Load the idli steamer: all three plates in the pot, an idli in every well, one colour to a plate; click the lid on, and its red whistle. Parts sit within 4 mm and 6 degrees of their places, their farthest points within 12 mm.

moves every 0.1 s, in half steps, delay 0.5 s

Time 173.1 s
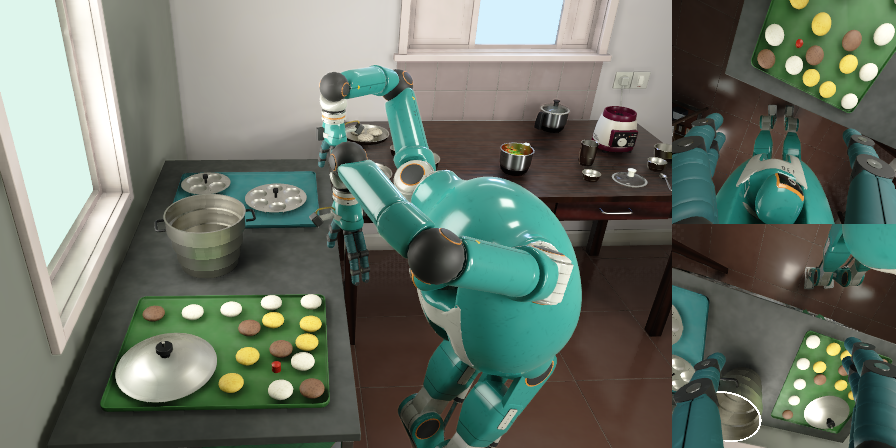C530 R500672619501600501543500410126t500425646i512574647m488574647e544630677 L507678529499600500458500591126t500575645i512426647m488426647e543634464

hold
B500498498
B500494492
B499489483
B498483475
B498478468
B498474462
B497470456
B497468452
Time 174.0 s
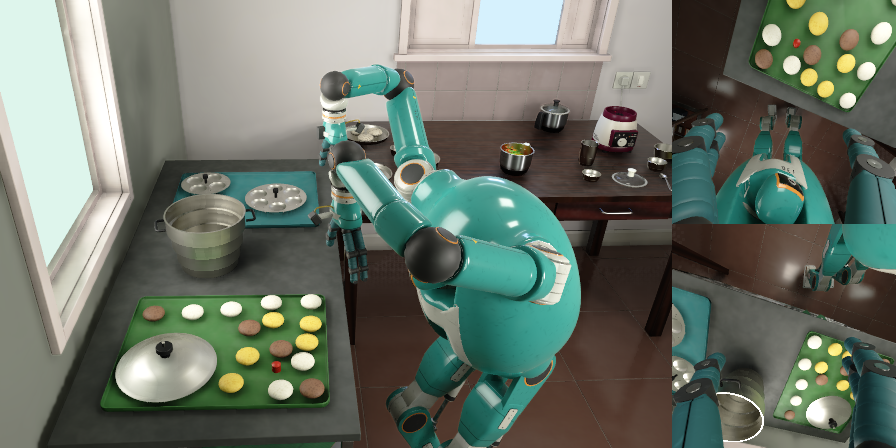C530 R501671624501600501540500408126t500425646i512574647m488574647e546630681 L506678533499600500460500592126t500575645i512426647m488426647e540634468

B497466450
B496465448
B496466449
B496467451
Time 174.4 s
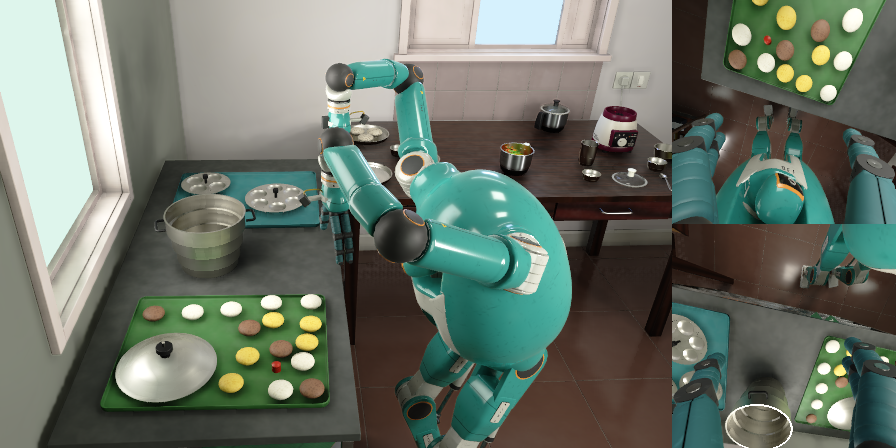C530 R505672645501600501529500404126t500425646i512574647m488574647e556630696 L499678554499600500471500596126t500575645i512426647m488426647e526634485

B497468454
B497471458
B498476464
B498480470
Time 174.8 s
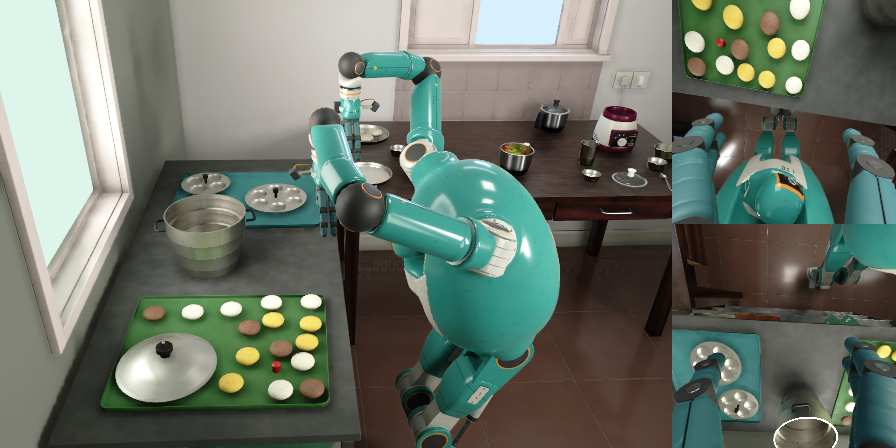C530 R514672673501600500514500401126t500425646i512574647m488574647e573630715 L494678584499600500486500599126t500575645i512426647m488426647e510634512

B499485477
B499490485
B500495493
B501497495
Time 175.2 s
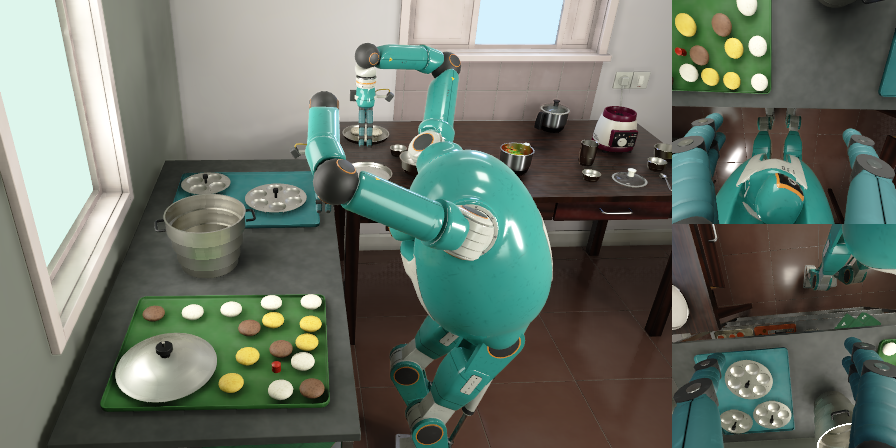C530 R526672695501600500501500400126t500425646i512574647m488574647e590630729 L494678610499600500499500600126t500575645i512426647m488426647e500634536

B503493489
B506487480
B508481471
B510475464
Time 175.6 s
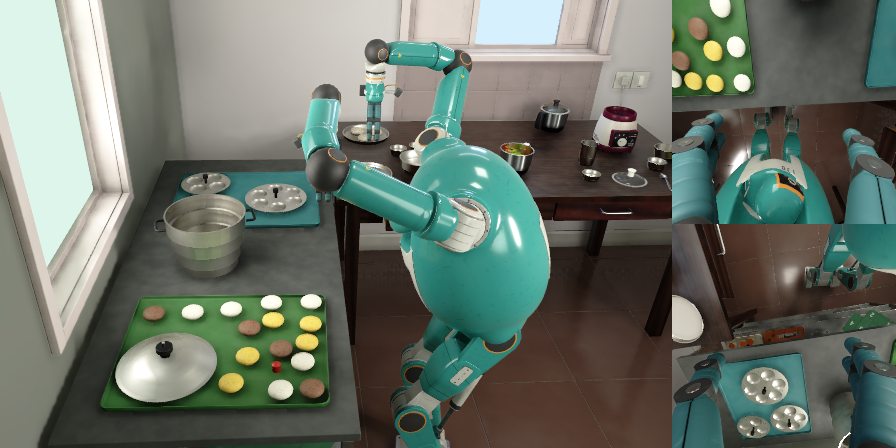C530 R531672703501600500496500400126t500425646i512574647m488574647e596630734 L495678619499600500505500600126t500575645i512426647m488426647e497634545

B511471457
B512468452
B513466449
B514465447
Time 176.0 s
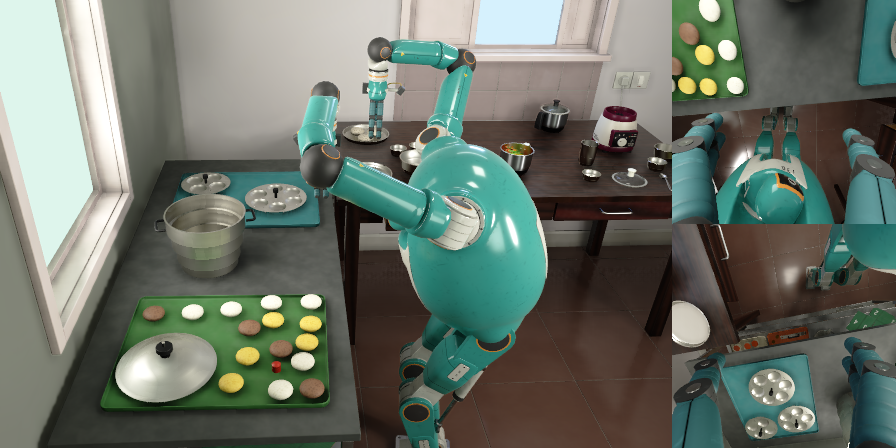C530 R534672710501600500490500400126t500425646i512574647m488574647e601630738 L494678629499600500510500599126t500575645i512426647m488426647e491634555

B514465447
B513465448
B512467451
B511471456
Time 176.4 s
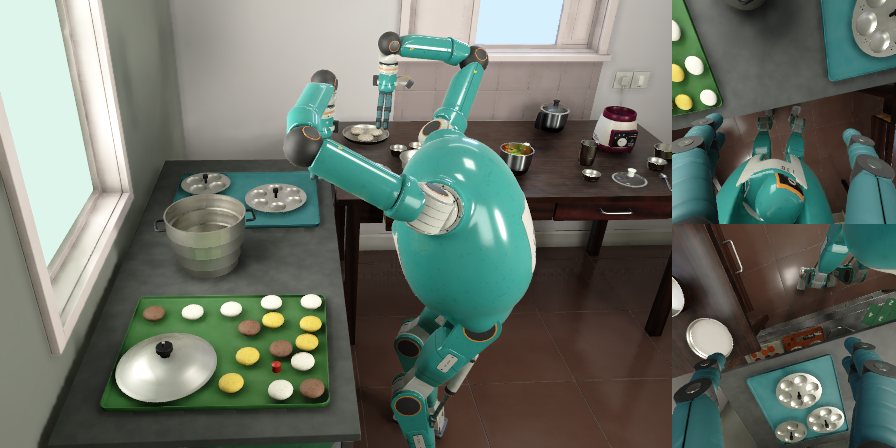C530 R545672731501600500476500403126t500425646i512574647m488574647e616630749 L493678657499600500524500597126t500575645i512426647m488426647e480634584

B510475462
B508480469
B506486477
B504492486
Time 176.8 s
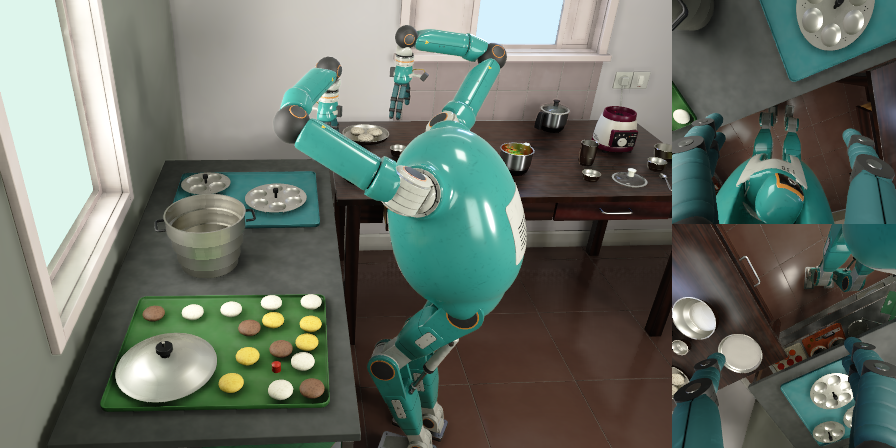C530 R561672753501600500461500408126t500425646i512574647m488574647e633630759 L498678687499600500540500592126t500575645i512426647m488426647e473634617

B502496493
B505496491
B512490478
B520483462
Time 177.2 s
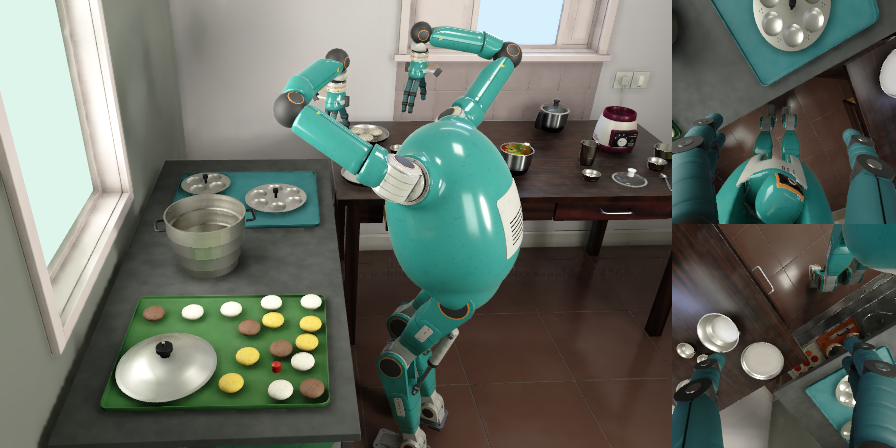C530 R572672764501600499452500412126t500425646i512574647m488574647e644630763 L503678705499600500548500587126t500575645i512426647m488426647e471634638

B527476450
B532471440
B535468433
B536467430
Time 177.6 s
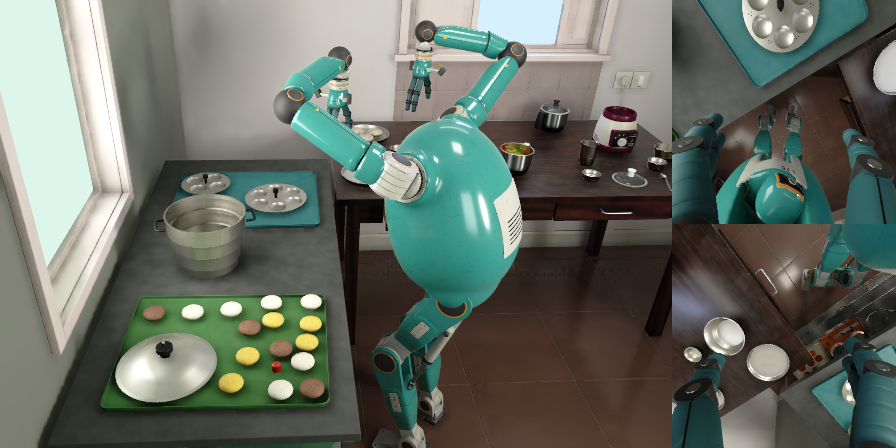C530 R576671767501600500448501415126t500425646i512574647m488574647e648630764 L504677711499600501552499585126t500575645i512426647m488426647e470633646

B536467431
B533470436
B529473443
B524479454
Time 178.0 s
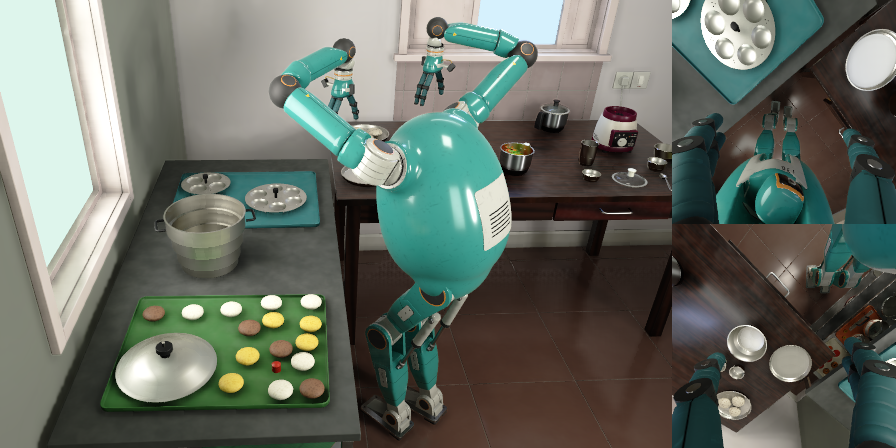C530 R590672784501600500434500425126t500425646i512574647m488574647e661630768 L510678742499600501566500575126t500575645i512426647m488426647e465634683

B518485466
B509492482
hold
hold
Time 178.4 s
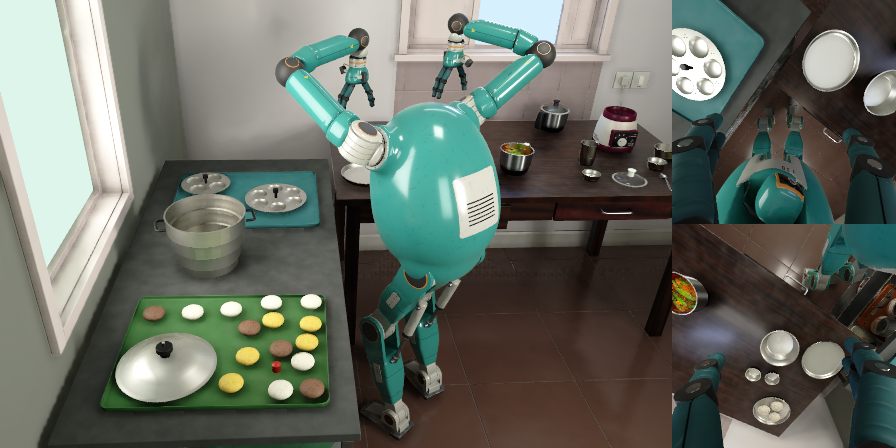C530 R610672800501600499420500440126t500425646i512574647m488574647e676630769 L523678774499600500580500560126t500575645i512426647m488426647e467634725

hold
hold
hold
hold
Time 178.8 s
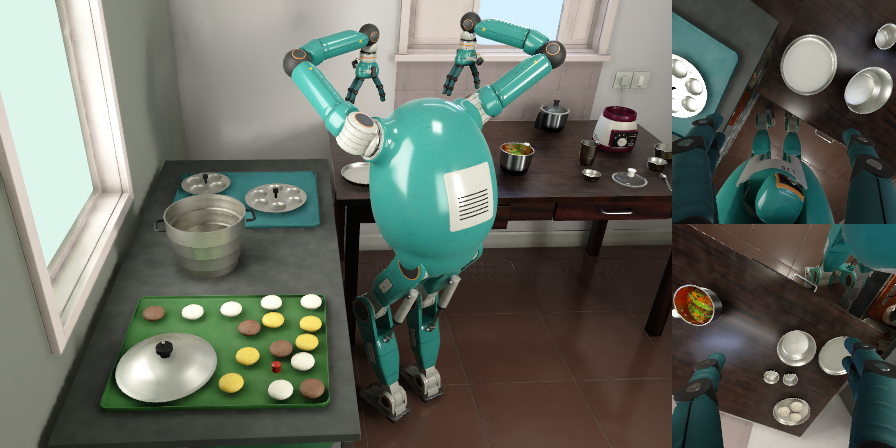C530 R617672804500600499416500445126t500425646i512574647m488574647e681630769 L529678784499600500584500555126t500575645i512426647m488426647e470634739

hold
E501500
E514497
E538491
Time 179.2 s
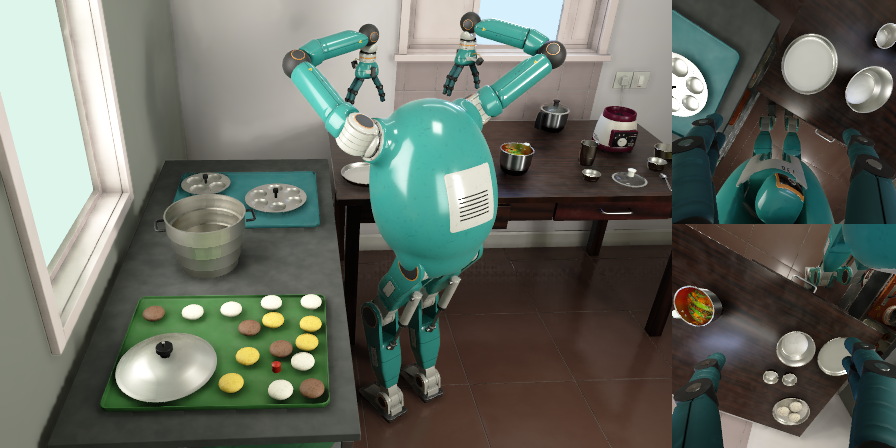C530 R617672803501600499417500445126t500425646i512574647m488574647e681630768 L528678783500600501584500555126t500575645i512426647m488426647e469634738

E571483
E602475
E627469
E642466
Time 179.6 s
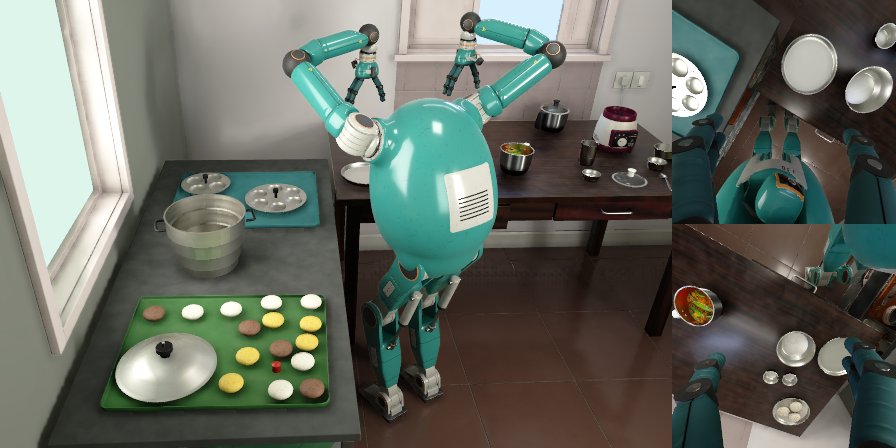C530 R617672803501600499417500445126t500425646i512574647m488574647e681630769 L528678783500600501584500555126t500575645i512426647m488426647e470634738

E646465
E638467
E618471
E589478
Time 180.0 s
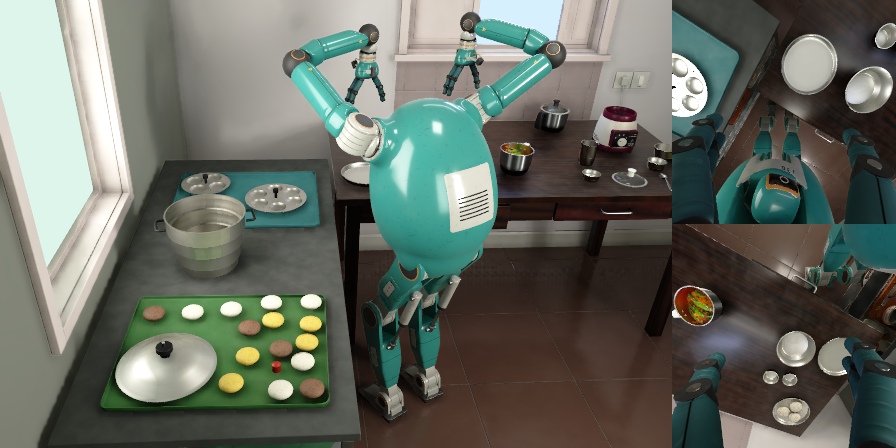C530 R617672803501600499417500445126t500425646i512574647m488574647e681630769 L528678783500600501584500555126t500575645i512426647m488426647e470634738

E554487
hold
hold
hold
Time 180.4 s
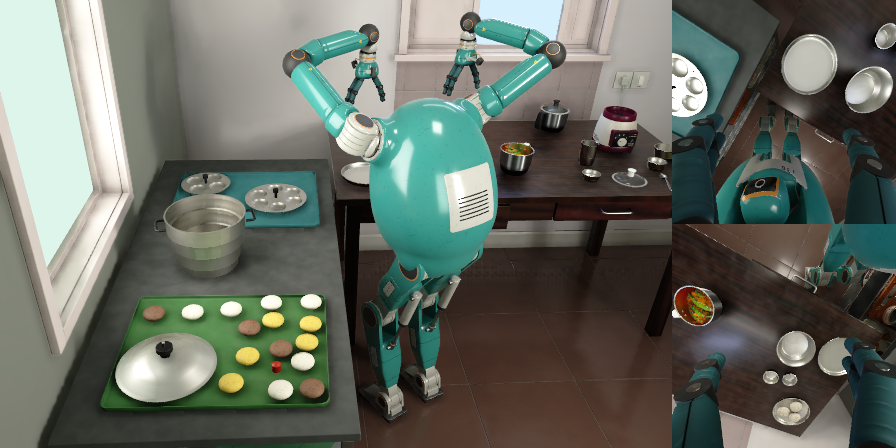C530 R617672803501600499417500445126t500425646i512574647m488574647e681630769 L528678783500600501584500555126t500575645i512426647m488426647e470634738

hold
hold
hold
L484506498t500497500i500504500m500504500
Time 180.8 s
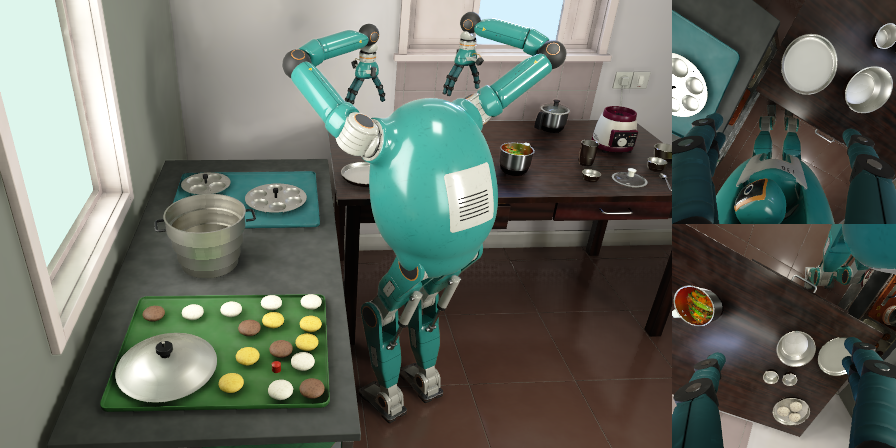C530 R617672803501600499417500445126t500425646i512574647m488574647e681630769 L528678783500600501584500555126t500575645i512426647m488426647e470634738

L468514496501500502500t500488500i500512500m500512500
L445522493503500501500t500488500i500512500m500512500
L427528492503500503500t500489500i500511500m500511500
L413534489503500503500t500493500i500511500m500511500
L408536487503498503500t500494500i500511500m500511500
L406536488503498503500t500495500i500511500m500511500
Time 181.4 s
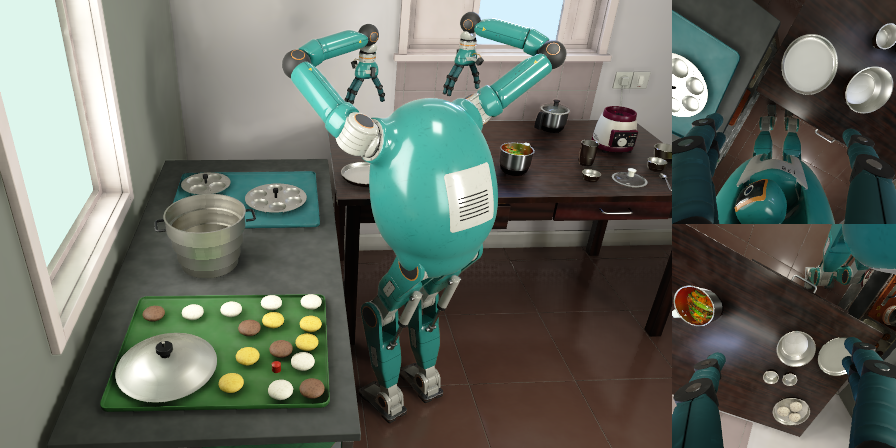C530 R617672803501600499417500445126t500425646i512574647m488574647e681630769 L526679783499600501584500555126t500573646i512428647m488428647e467635737

L406536488503500503500t500494500i500511500m500511500
L406536488506500504500t500493500i500511500m500511500e459522439
L406536488t500492500i500511500m500511500e465516437
L406536488503500503500t500491500i500511500m500511500e468522440
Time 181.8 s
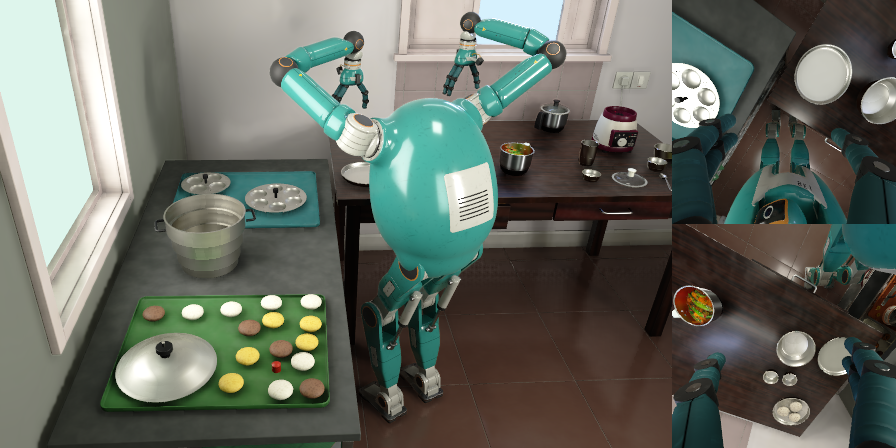C530 R617672803501600499417500445126t500425646i512574647m488574647e681630769 L509685781498600504583500555100t500560646i512443647m488443647e455641727

L407536489504500505500t500491500i500512500m500512500e471526443
L406538488504498505500t500491500i500511500m500511500e477522445
L406536488503498503500t500491500i500505500m500505500
L406538488503500503500t500490500i500505500m500505500
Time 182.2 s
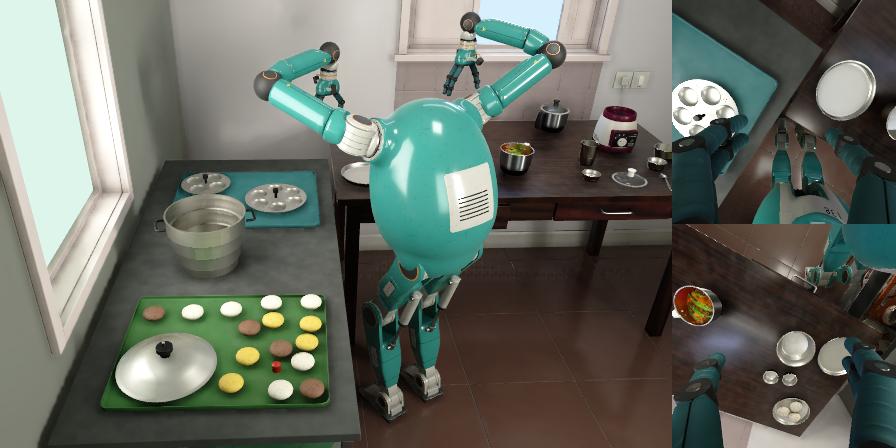C530 R617672803501600499417500445126t500425646i512574647m488574647e681630769 L488693779496600507583500555080t500553646i512456647m488456647e445646713

L407534489506500504500t500489500
L406536488t500497499i500505499m500505499
L406538488503498503500t500488497i500511497m500511497
L406538488504498505500t500497499i500502499m500502499
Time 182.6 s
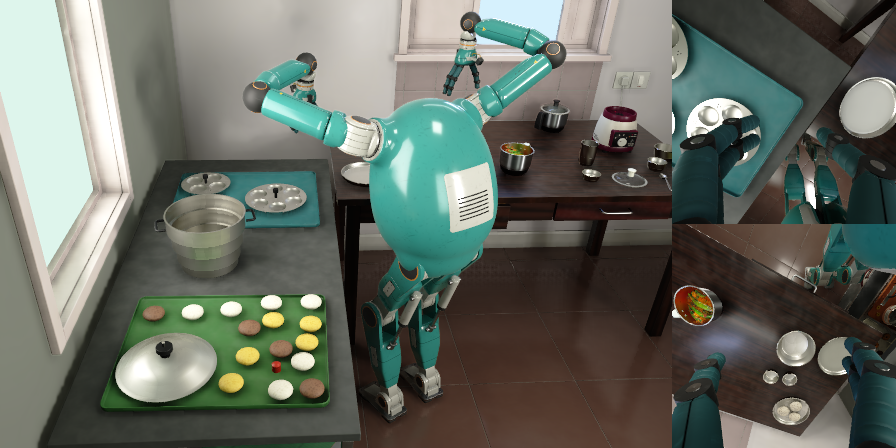C530 R617672803501600499416500445126t500425646i512574647m488574647e681630769 L467701776493599510583500556057t500543646i512469647m488469647e440651701

L406536488506500504500t500488498i500506499m500506499
L406536488506500504500t500501501i500494501m500494501e497510477
L408536489i500495501m500495501e498510486
L408536489503500503500e498514490
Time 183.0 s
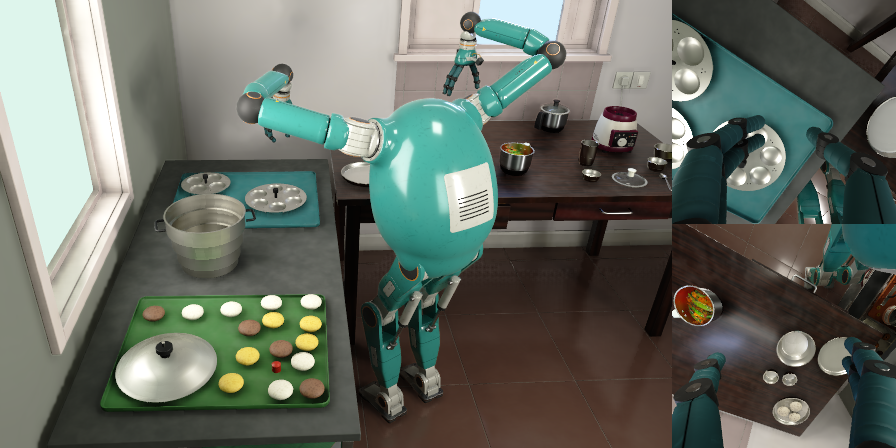C530 R617672803501600499416500445126t500425646i512574647m488574647e681630768 L446709774492599513583500556043t500533646i512473647m488473647e437656691

L408540489504500505500
L411536490504498505500
L415534490503498503500
L422534490503500503500
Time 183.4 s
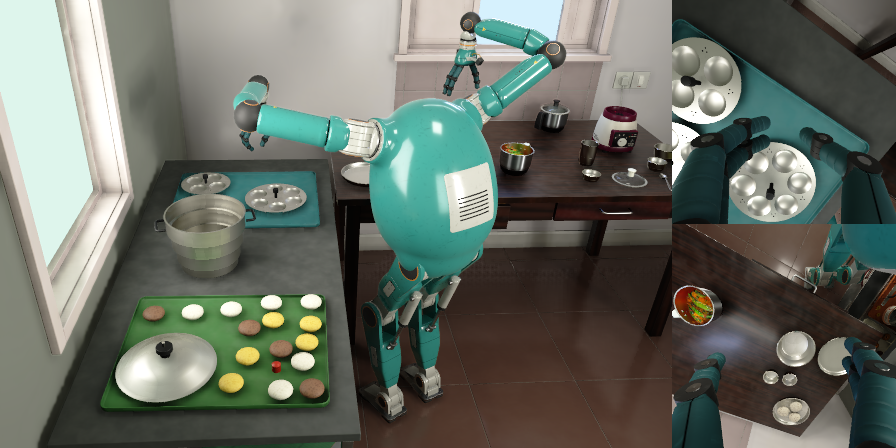C530 R617671803501600499417500445126t500425646i512574647m488574647e681630768 L425717771489598516583500556032t500526644i512476646m488476646e437659687

L433534491503500503500
L450528495503500503500
L471522497
L487512499
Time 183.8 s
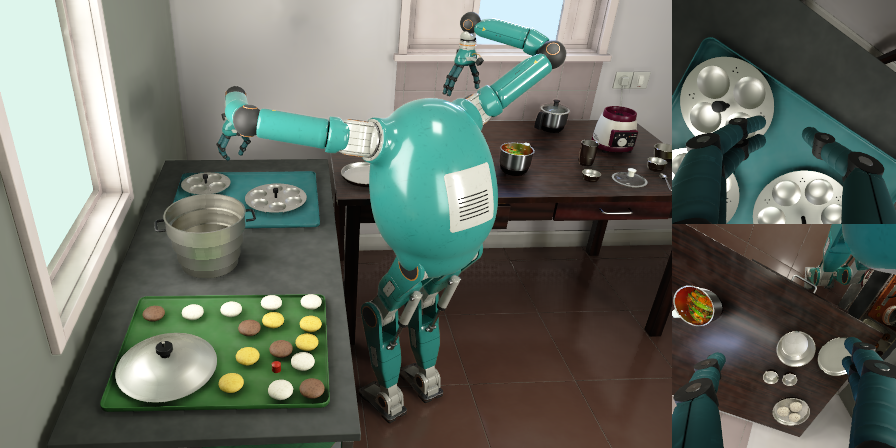C530 R617672803501600499417500445126t500425646i512574647m488574647e681630769 L404726769487597519582500557039t500529645i512472646m488472646e436664688

hold
L500500500
hold
L499498498
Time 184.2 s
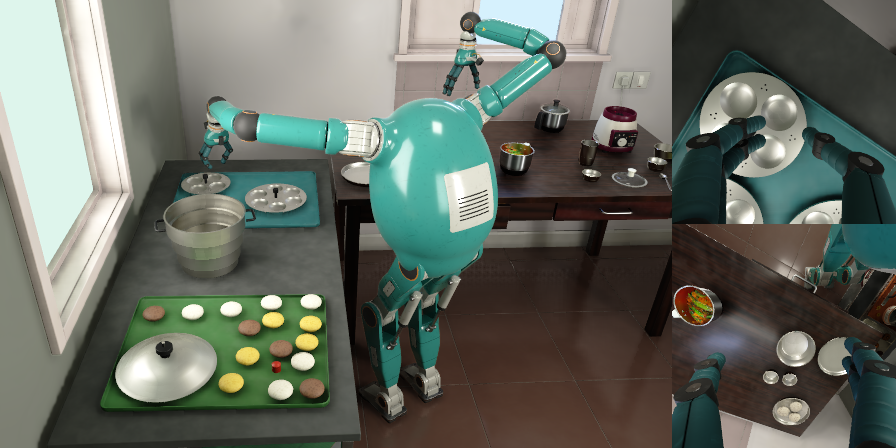C530 R617672803501600499417500445126t500425646i512574647m488574647e681630769 L391732767486597521582500557039t500529645i512472646m488472646e436668690

L496490495
L491484489
L480490474
L471502462
L473508466
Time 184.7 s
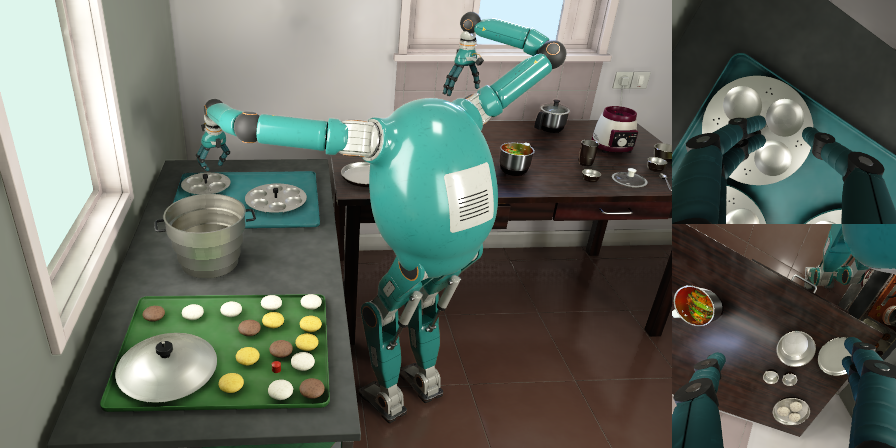C530 R617672803501600499416500445126t500425646i512574647m488574647e681630769 L390733767486597521582500557039t500529645i512472646m488472646e436668690

L482510477
L493506488
hold
hold
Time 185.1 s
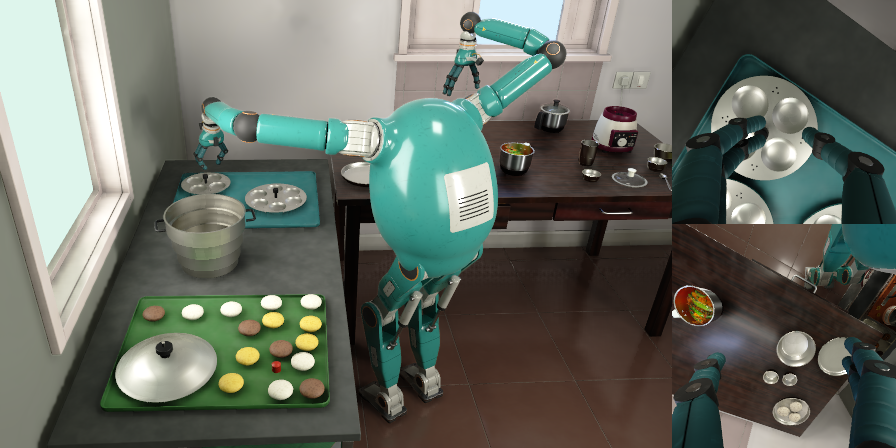C530 R617672803501600499417500445126t500425646i512574647m488574647e681630769 L387732763485597521582500557039t500529645i512472646m488472646e436668688

hold
L498514501t500495500i500504500m500504500
L500528500
L500534500i500504500m500504500
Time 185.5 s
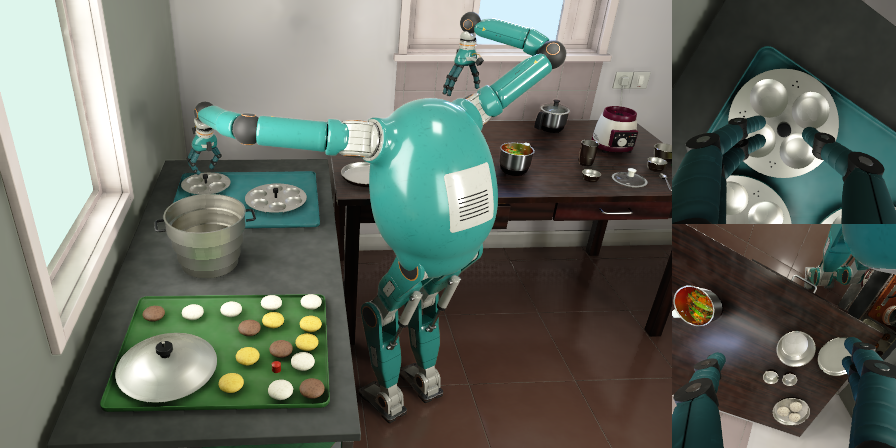C530 R617672803501600499417500445126t500425646i512574647m488574647e681630769 L383733759486597521582500557040t500529645i512472646m488472646e435668686

L500528500t500494498i500505499m500505499
L500516500t500499500i500502500m500502500
Lt500493498i500505499m500505499
Lt500502501i500499501m500499501
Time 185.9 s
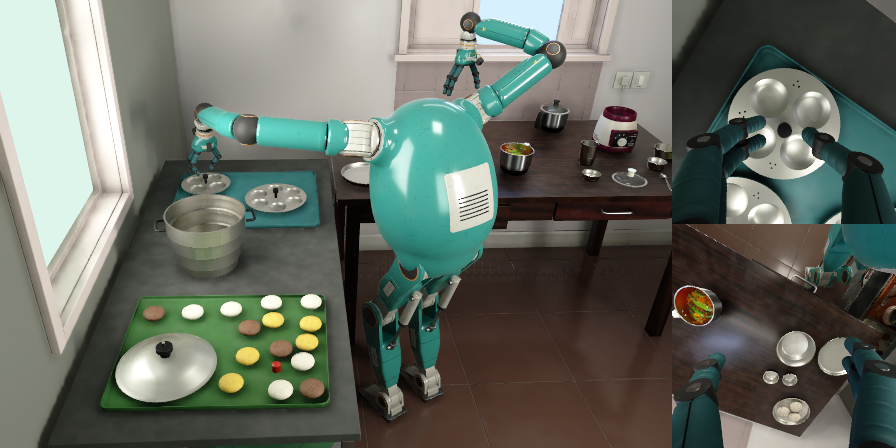C530 R617672803501600499417500445126t500425646i512574647m488574647e681630769 L383736759485597521582500557034t500526645i512474646m488474646e435669686

hold
Lt500499502i500502501m500502501
Lt500497501i500505500m500505500
Lt500496500
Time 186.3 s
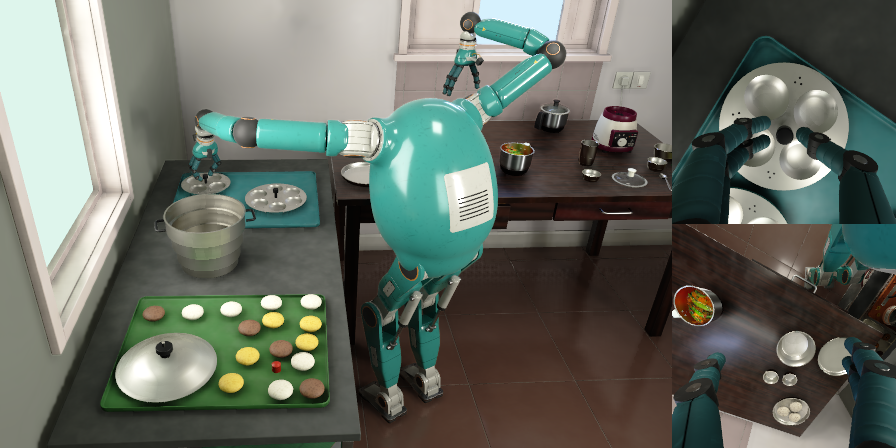C530 R617672803501600499417500445126t500425646i512574647m488574647e681630769 L383740759485597521582500557027t500522645i512478646m488478646e435671687

Lt500494500i500505500m500505500
Lt500494500i500505500m500505500
Li500505500m500505500
Lt500494500i500505500m500505500
Lt500500499i500505500m500500499
L500502500t500500499i500505500m500500499
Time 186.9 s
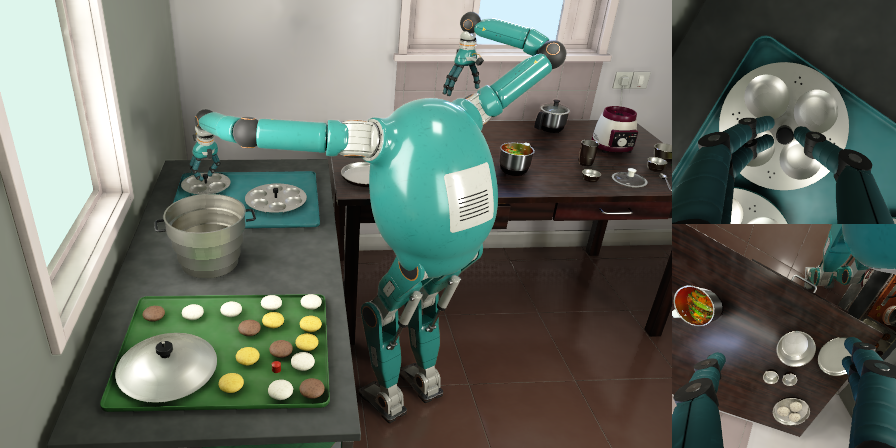C530 R617672803501600499416500445126t500425646i512574647m488574647e681630769 L383740759485597521582500557019t500519646i512483647m488483647e435671687

Li500505500
Lt500492498i500503499m500506499
Lt500482493i500509495m500513496
L502498499t500478490i500512493m500516494
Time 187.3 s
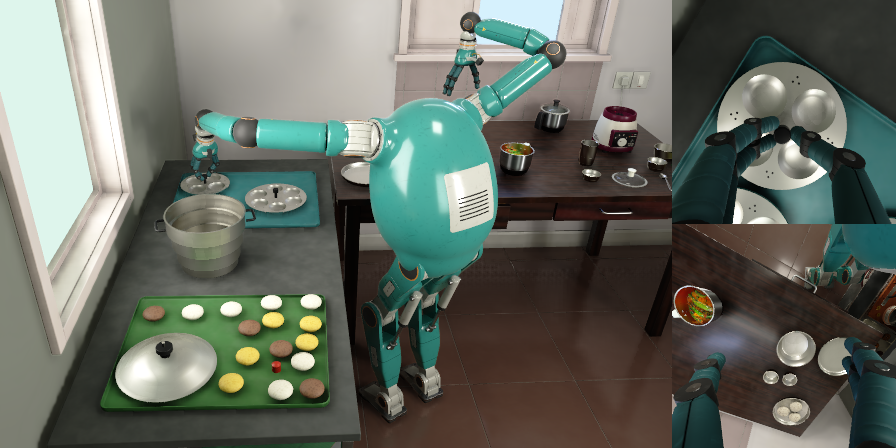C530 R617672803501600499417500445126t500425646i512574647m488574647e681630769 L383740759485597521582500557011t500515646i512488647m488484647e435671687

L504484500t500481491
L510470504t500481491i500512494m500517493
L533460512
L557458517t500481491i500512495m500518493
L577470522t500479489i500514494m500520492
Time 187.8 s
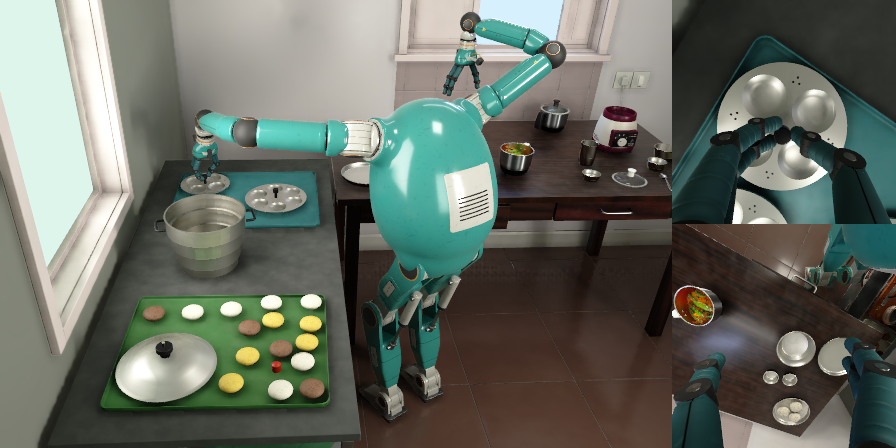C530 R617672803501600499417500445126t500425646i512574647m488574647e681630769 L383740759485597521582500557008t500513645i512490646m488485647e435671687

L590486527t500476487i500516492m500522490e503478486
L598498526500502500500i500517492m500523490e502482490
L599500523e502486495
L599502519
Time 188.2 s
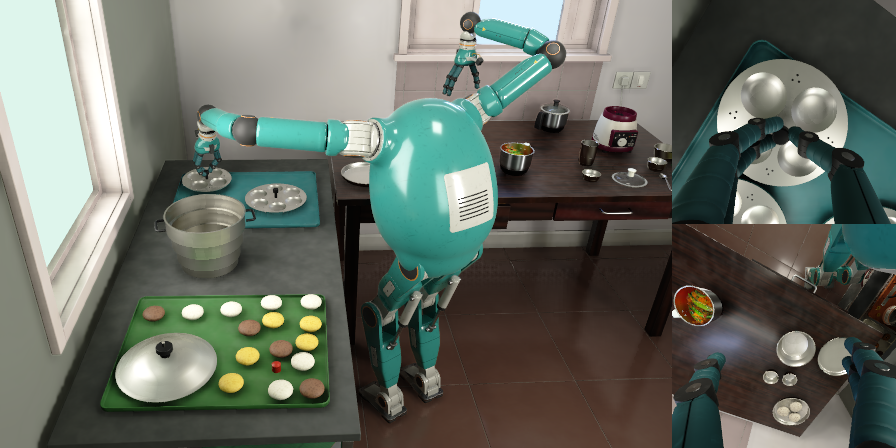C530 R617672803501600499417500445126t500425646i512574647m488574647e681630769 L389733760485597521582500557007t500512645i512491646m488485647e436666683

L598502517
L599504513
L602502509502502499500
L603502507
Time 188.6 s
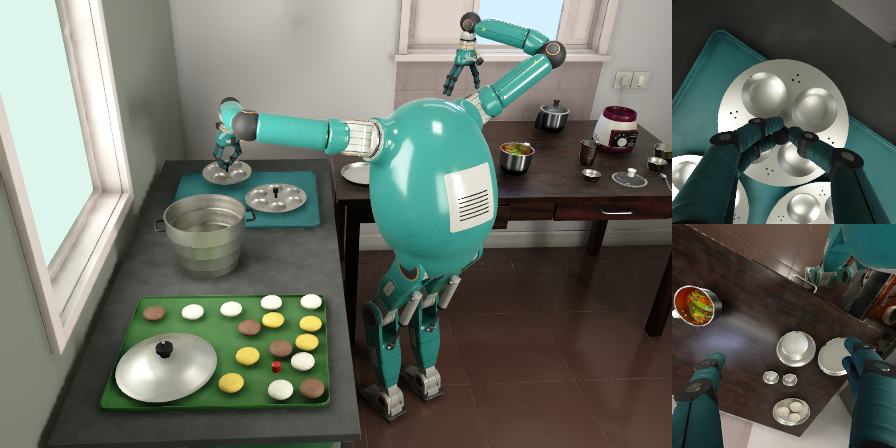C530 R617672803501600499417500445126t500425646i512574647m488574647e681630769 L409731766485597521583500556006t500512645i512492646m488485647e436662681

L601502503
L602502500499502498500
L601502499e501500534
L601502497
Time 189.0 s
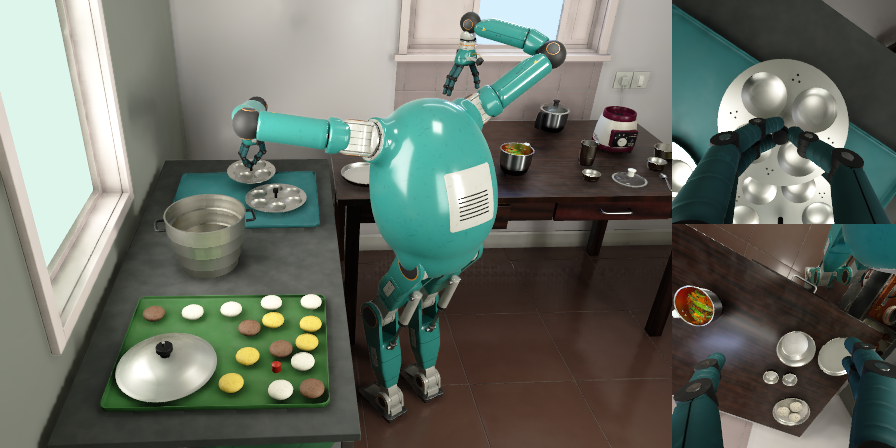C530 R617672803501600499417500445126t500425646i512574647m488574647e681630769 L431732769485597521583500556006t500512645i512492646m488485647e436662683

L601504492
L600502490500502500500
L600502490
L591502490
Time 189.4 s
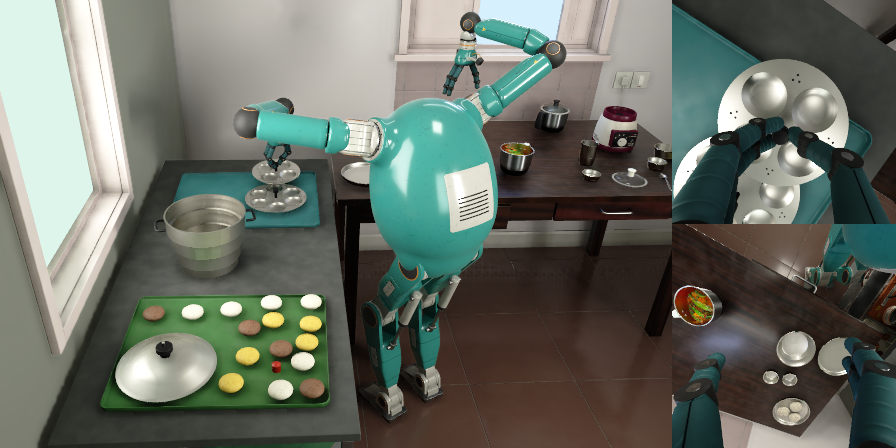C530 R617672803501600499416500445126t500425646i512574647m488574647e681630769 L454732769486596522584500555006t500512645i512492646m488485647e436663688

L579502491
L560502492e512502545
L539500494
L518500497i500516492m500524489
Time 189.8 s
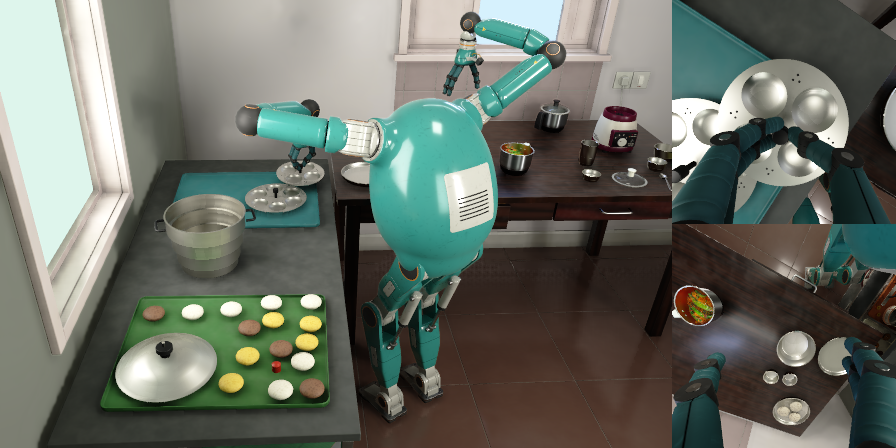C530 R617672803501600499416500445126t500425646i512574647m488574647e681630768 L476733767486596522584500554006t500512645i512492646m488485647e437665699

hold
hold
hold
B498502505
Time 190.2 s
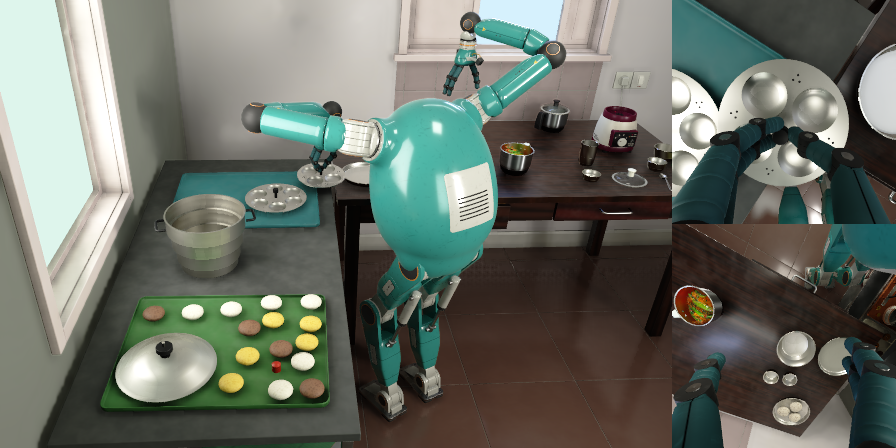C530 R617672803501600499417500445126t500425646i512574647m488574647e681630769 L492733765486596522584500554006t500512645i512492646m488485647e440666709

B493506518
B487511535
B481515550
B478517558
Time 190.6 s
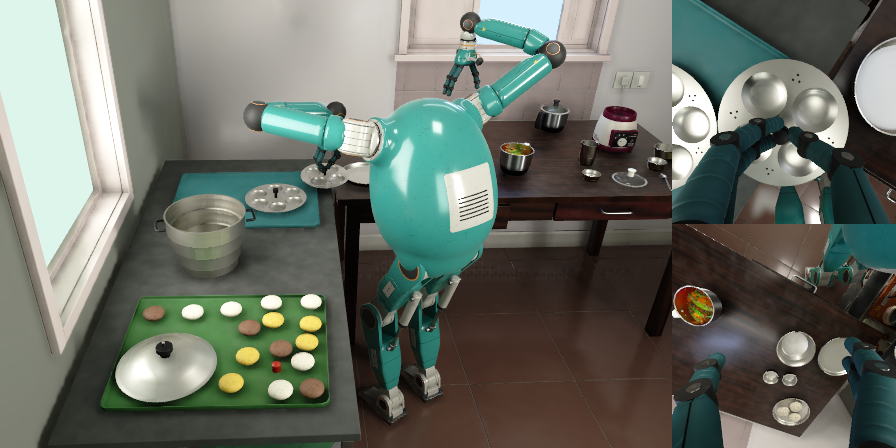C530 R617672803501600499417500445126t500425646i512574647m488574647e681630769 L493733765486597522584500554006t500512645i512492646m488485647e440667710

B478518560
B480516554
B485512542
B491507525
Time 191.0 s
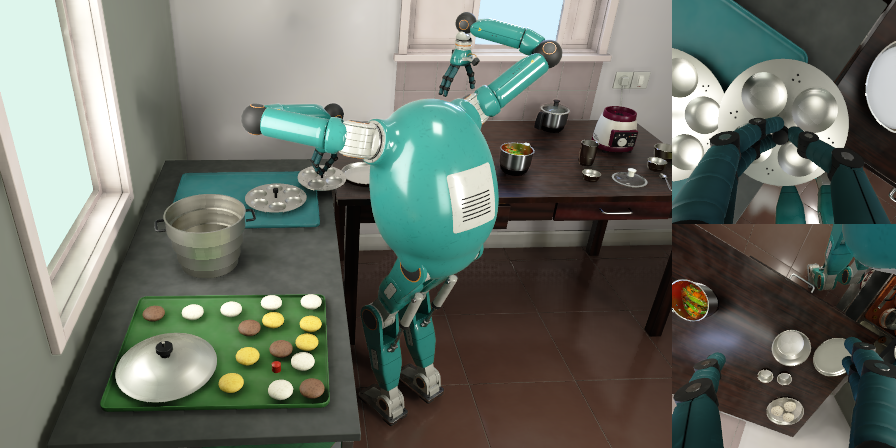C530 R609672801501600499421500439126t500425646i512574647m488574647e673630772 L488734754484597521580500560006t500512645i512492646m488485647e439667690

B496504511
B496506514
B492511530
B487518547
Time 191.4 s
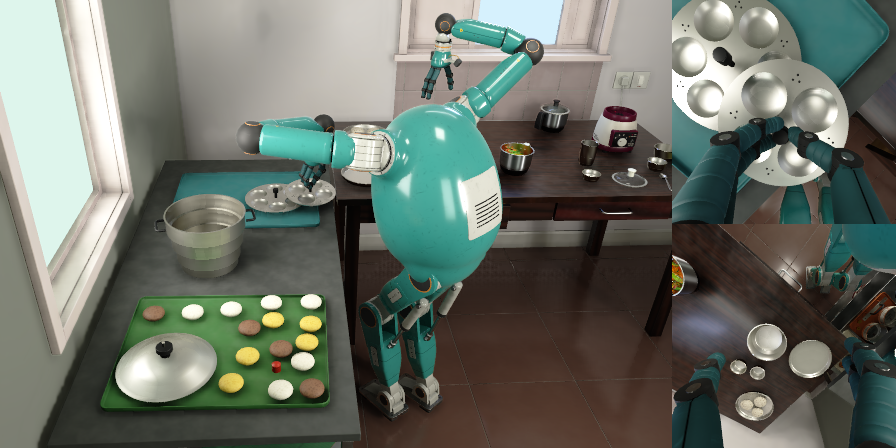C530 R591671793501600500433500426126t500425646i512574647m488574647e660630776 L480733726481597518568500573006t500512645i512492646m488485647e442667657

B483523558
B482523560
B484521556
B487517545
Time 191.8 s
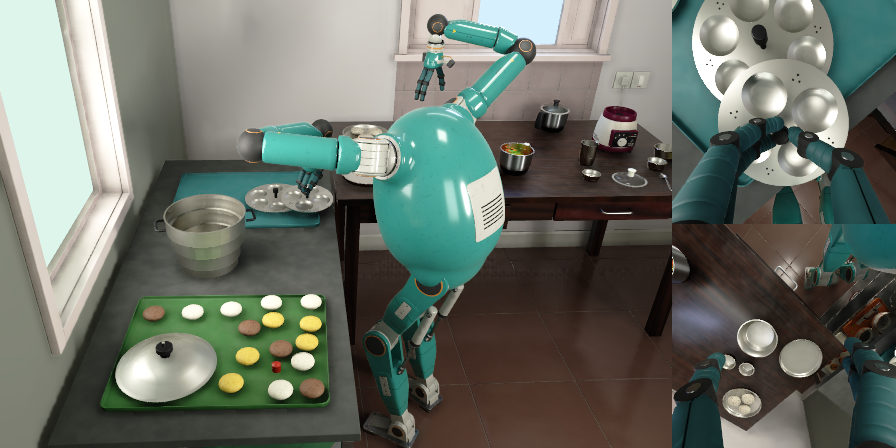C530 R585672791501600499437500422126t500425646i512574647m488574647e654630777 L478734717480597516564500577006t500512645i512492646m488485647e444667645

B492511529
B497505513
B498505512
B496511526
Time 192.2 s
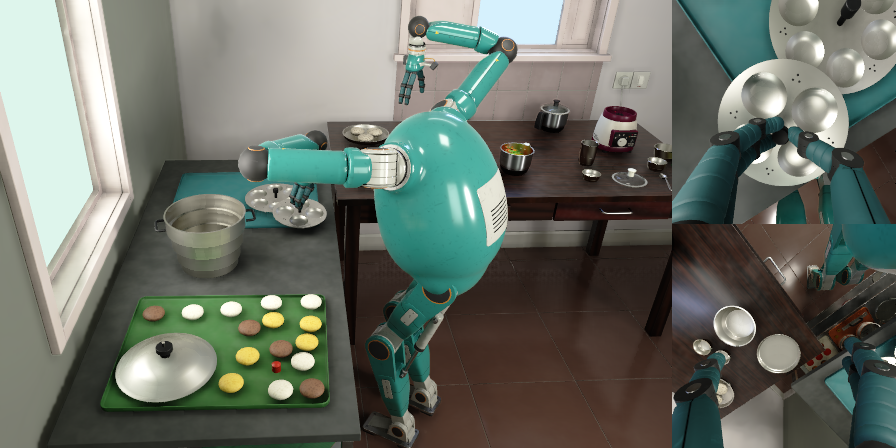C530 R565671778501600500451500413126t500425646i512574647m488574647e636630777 L473734687477597513550500587006t500512645i512492646m488485647e453667610

B493519544
B491525556
Lt500477488i500515493m500525488 B490528560
B490527558
